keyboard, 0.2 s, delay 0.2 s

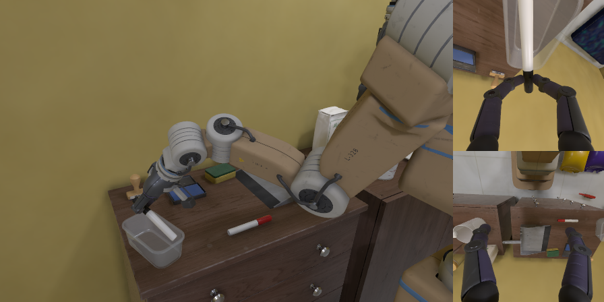R 361 160 678, 0 100 0, -88 0 -47, 126, tips 0 -74 146, 0 74 147. L -189 415 588, -50 81 31, -48 5 -88, 10, tips 0 13 146, 0 -14 146. Camera 1333, 0 42 91, 100 -1 0

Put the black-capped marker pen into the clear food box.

L> d1 f13 x10
